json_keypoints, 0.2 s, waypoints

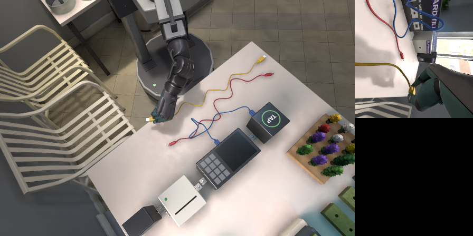R 609 -332 80, -27 -72 -65, 94 -35 0, 0, tips 14 37 122, 15 65 123, 7 33 70, -8 29 64, -17 31 56. Base. Camera 953 -324 906, -34 8 -94, 49 87 -10
{"arm": {"points": [641.7, -245.7, 157.9, 600.1, -328.0, 80.4, 618.9, -335.1, 80.4], "thumb": [13.7, 37.1, 121.7], "index": [15.4, 64.5, 122.5], "middle": [7.4, 32.8, 70.0], "ring": [-7.6, 29.0, 63.8], "little": [-17.0, 31.2, 56.4]}, "base": [0.0, 0.0, 0.000]}

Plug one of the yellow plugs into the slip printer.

{"arm": {"points": [640.7, -243.5, 158.9, 599.3, -326.0, 81.5, 618.0, -333.0, 81.6], "thumb": [15.5, 46.7, 118.5], "index": [16.7, 55.0, 120.5], "middle": [7.3, 32.5, 70.0], "ring": [-7.8, 29.1, 62.9], "little": [-16.1, 31.0, 57.3]}, "base": [6.1, -13.1, 0.000]}
